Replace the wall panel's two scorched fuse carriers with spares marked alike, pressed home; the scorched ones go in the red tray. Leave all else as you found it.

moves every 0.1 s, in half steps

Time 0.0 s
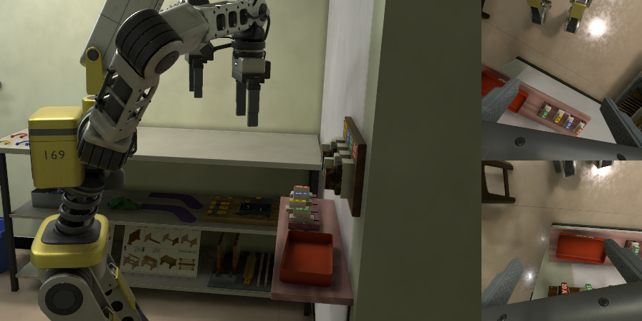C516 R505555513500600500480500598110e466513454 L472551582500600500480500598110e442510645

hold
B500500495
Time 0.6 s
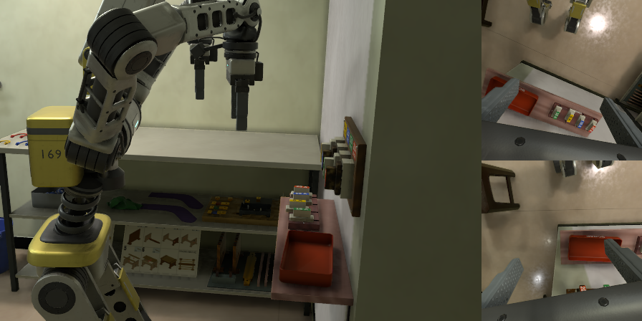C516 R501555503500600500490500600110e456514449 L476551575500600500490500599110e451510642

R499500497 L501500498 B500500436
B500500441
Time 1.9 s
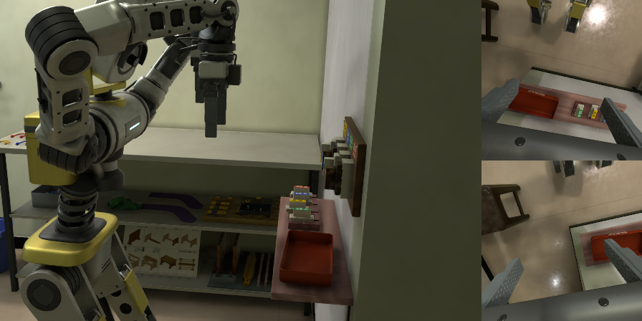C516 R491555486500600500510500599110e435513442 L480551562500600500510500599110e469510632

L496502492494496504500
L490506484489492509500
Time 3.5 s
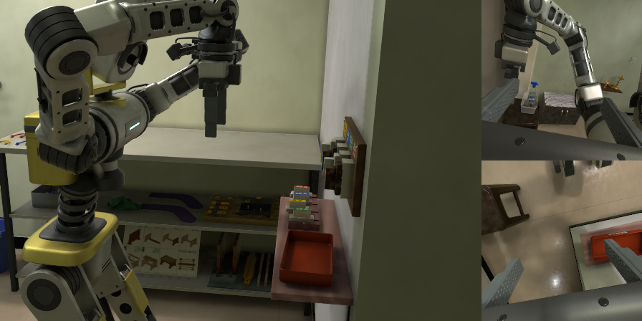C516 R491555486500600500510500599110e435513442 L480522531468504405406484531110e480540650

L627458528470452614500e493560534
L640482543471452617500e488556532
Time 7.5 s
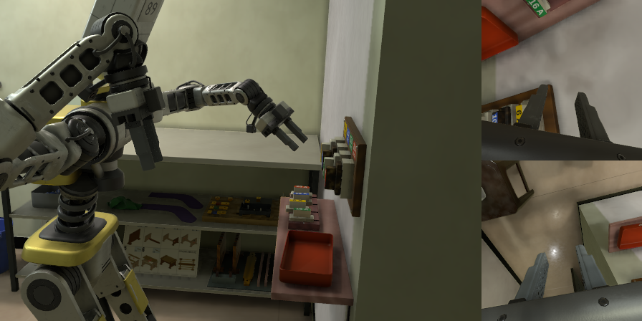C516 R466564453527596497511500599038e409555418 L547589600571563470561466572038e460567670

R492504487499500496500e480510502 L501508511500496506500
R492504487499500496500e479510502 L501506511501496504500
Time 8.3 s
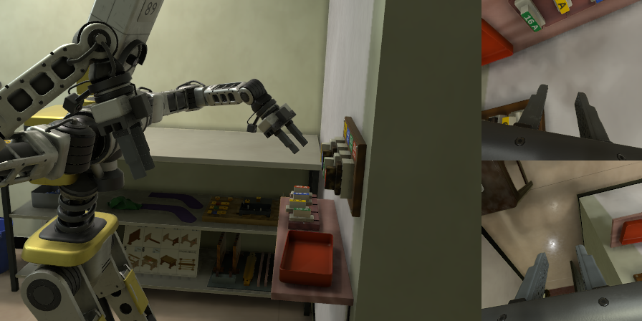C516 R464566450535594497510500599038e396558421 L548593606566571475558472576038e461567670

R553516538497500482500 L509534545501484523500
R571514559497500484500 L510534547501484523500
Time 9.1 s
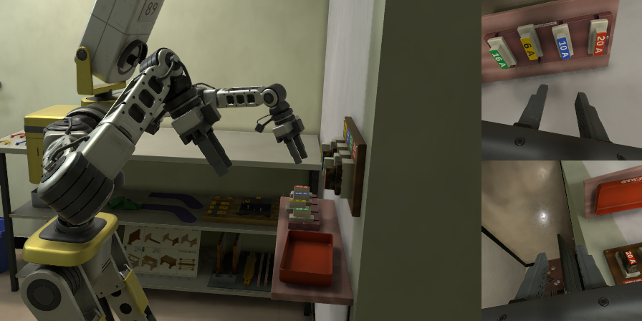C516 R499572478556583494511500599038e444563422 L551608627541591491545489589038e465568667

R586512574499498483500e576478537 L508534547503484524500
R586512574499498483500e578490544 L508534549501482523500
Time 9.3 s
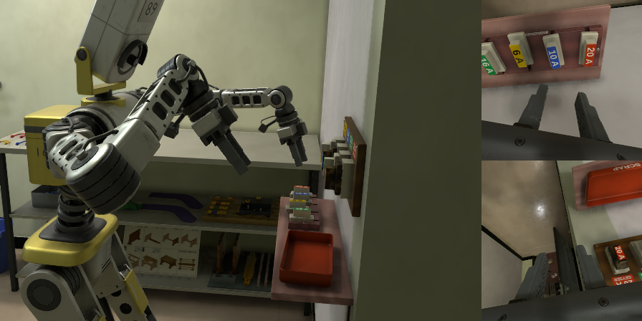C516 R506573484560580494511500599038e453561426 L552611631535593493541491591038e468568666

R584512573499500483500e580496553 L508532547501482523500
R584514573499500483500 L508534549503484524500
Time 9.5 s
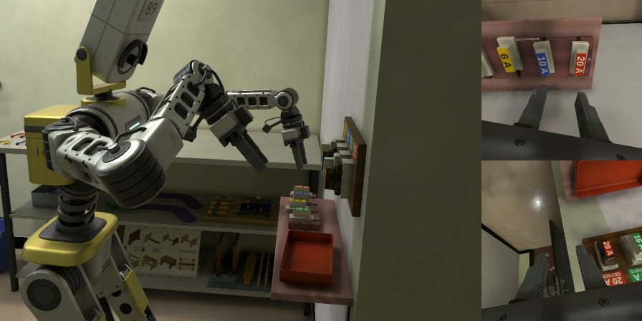C516 R517574494566575493511500599038e462560432 L553615638525597496535495594038e471569664

R586514574499500483500 L507536542503484524500
R586514574499500483500 L505538535501482523500
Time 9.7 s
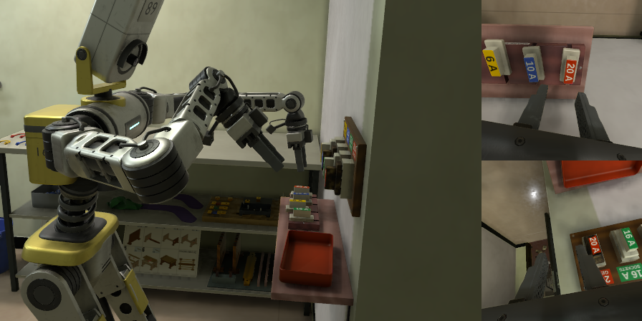C516 R526576502570571492511500599038e470561438 L554619642516599498529497596038e474569662

R587514570499498483500 L505542525502484521500
R585516563500498481500 L505544516502486520500
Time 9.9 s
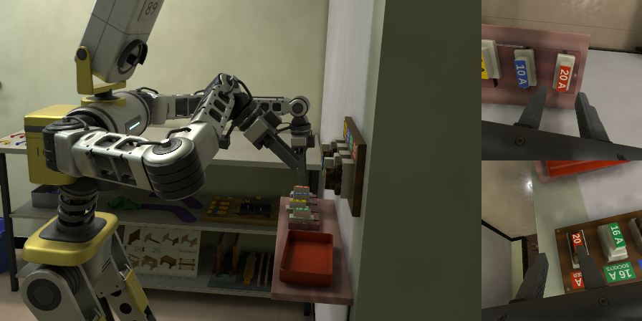C516 R533577508574567492511500599038e476562445 L554623644510599499525499597038e478570659

R572518544498500480500 L506538508503488518500
R552518521499500483500 L503526503502492513500
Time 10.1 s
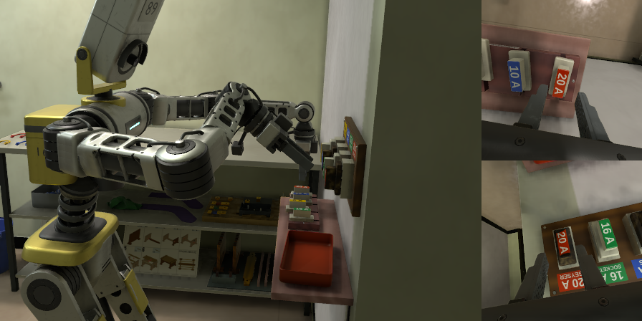C516 R543579514579560491511500599038e480564451 L555628645502600500519500598038e482572655

R530514503499500489500 L503514499500496506500
R512508495499500496500 L500506500
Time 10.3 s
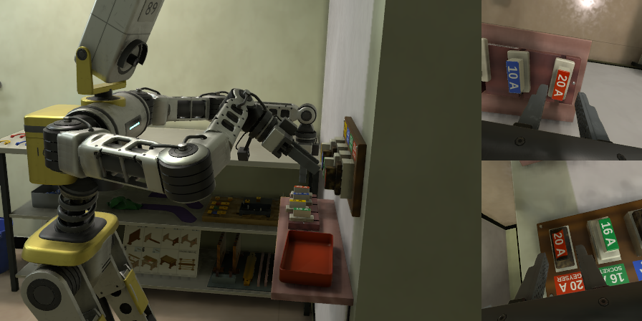C516 R545580514581558491511500599038e481565452 L555629645500600500518500598038e483572653

L500502500
R501500498
hold
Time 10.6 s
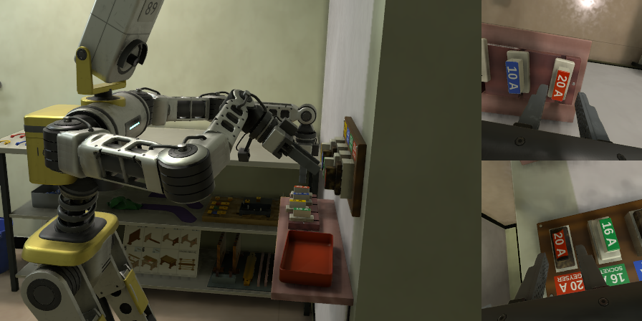C516 R545580514581558491511500599038e481566451 L555629645500600500518500598038e483573653

R504504499 L500506500
R513510498 L500518500
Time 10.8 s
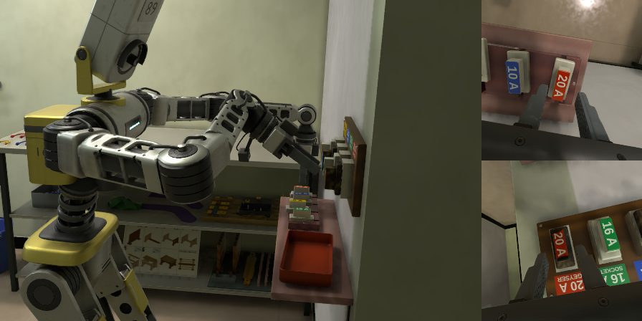C516 R546581514581558491511500599038e481566451 L555630645500600500518500598038e483573653

R522516497e500502500 L500528500
R527520496 L501532498
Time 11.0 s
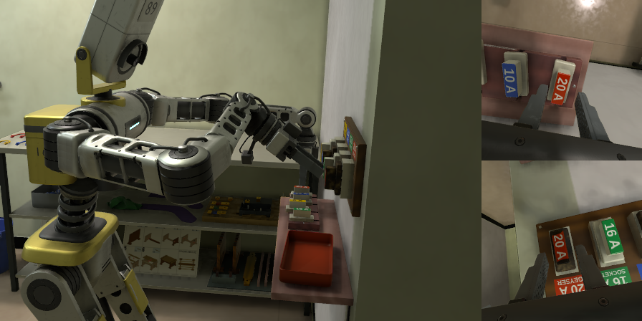C516 R548582513581558491511500599038e481566451 L555632645500600500518500598038e483574653

R527518496 L499532497
R524518497 L499530497
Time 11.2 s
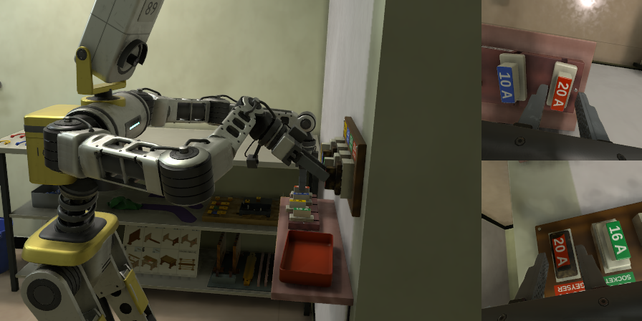C516 R551584513581558491511500599038e481567452 L555636645500600500518500598038e483575653

R516512497 L498522499
R507506498
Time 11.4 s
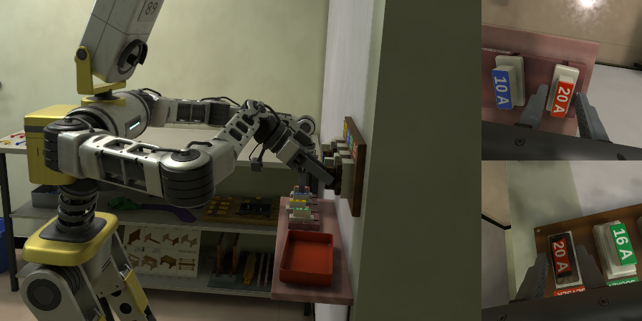C516 R553586512581558491511500599038e481568452 L555639645500600500518500598038e483576652

hold
L500500500
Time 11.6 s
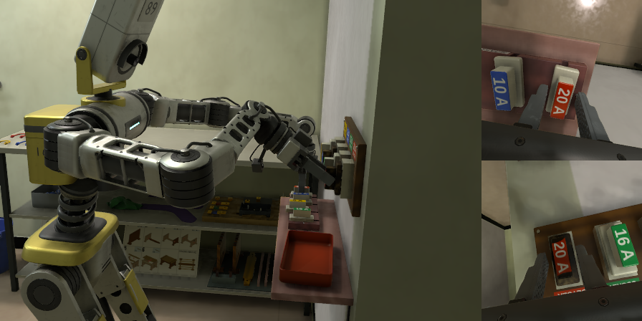C516 R553586512581558491511500599038e481568452 L555639645500600500518500598038e483577653

R500500500501500498462 L500500500500500500462
hold
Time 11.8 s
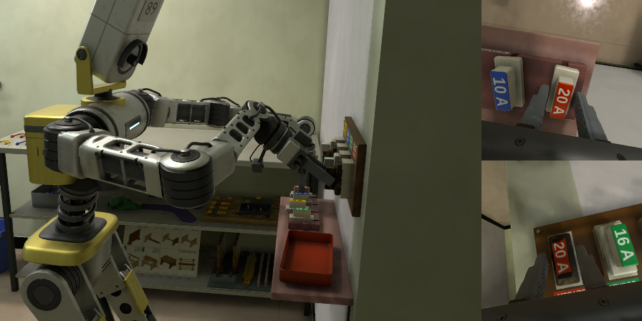C516 R553586512582557491510500599035e481568452 L555639645500600500518500598020e483577653

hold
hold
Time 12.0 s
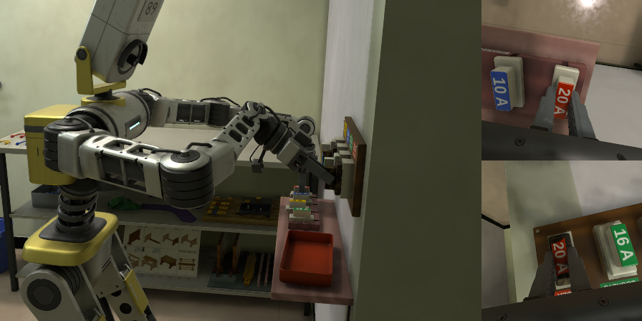C516 R553586512582557492510500599016e481568452 L555639645500600500518500598017e483577653

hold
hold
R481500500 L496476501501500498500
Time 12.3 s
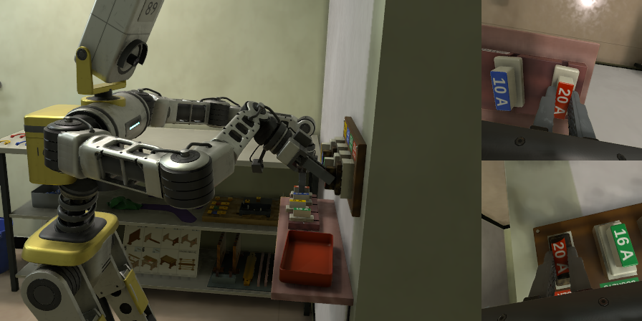C516 R553586512582557492510500599016e481568452 L554639645500600500518500598017e483577653

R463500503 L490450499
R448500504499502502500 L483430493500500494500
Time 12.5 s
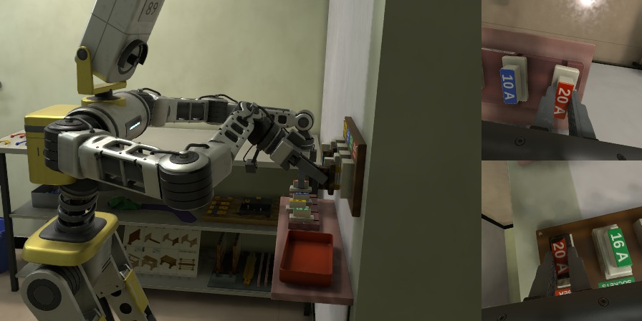C516 R548586513582557491511500599016e480569451 L553632645502600500518500598018e482575655

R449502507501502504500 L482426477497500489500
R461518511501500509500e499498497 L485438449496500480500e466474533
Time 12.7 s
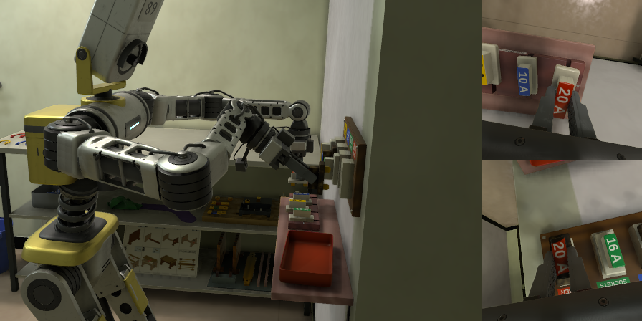C516 R543587514580559491511500599016e480569451 L551624641507600499518499598018e478572658

R474536517501500515500 L490456421497500472500
R484556522503500524500 L491468403496498467500
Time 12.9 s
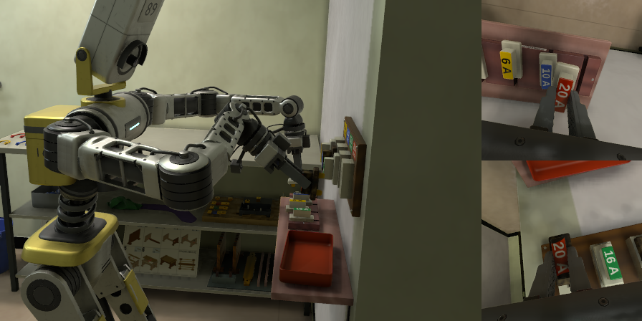C516 R540591516576564492511500599016e480569451 L550620632519598498518498598017e474570661

R491572529502500532500 L492474393494498467500
R494580532503500537500 L491474390493500464500
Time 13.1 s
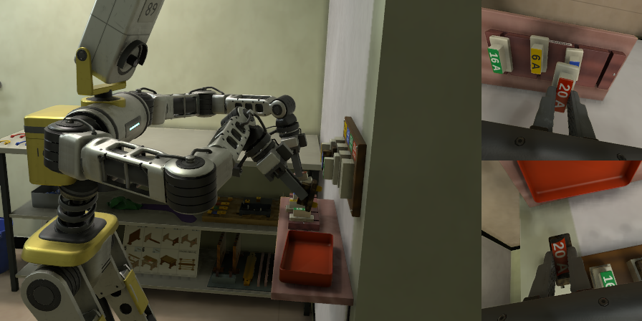C516 R540600519567574492511500599016e482572454 L549617620532595497517498599017e473570663

R494582532505500537500 L491472390493500464500
R492580531505498535500 L491470392495500465500
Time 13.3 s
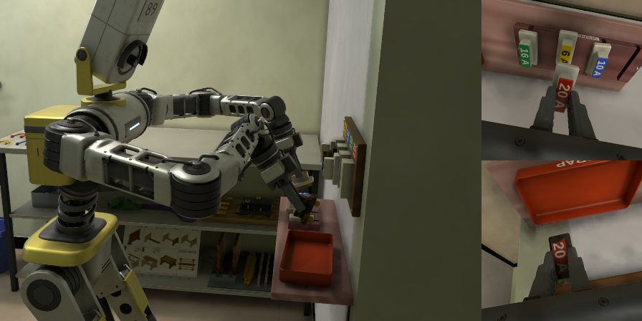C516 R539609522556582494511500599016e484575458 L548614609544589494516498599017e472571663

R492578531504498535500e512526535 L491470390495498465500
R493578527502500532500e510520533 L491470390493498464500
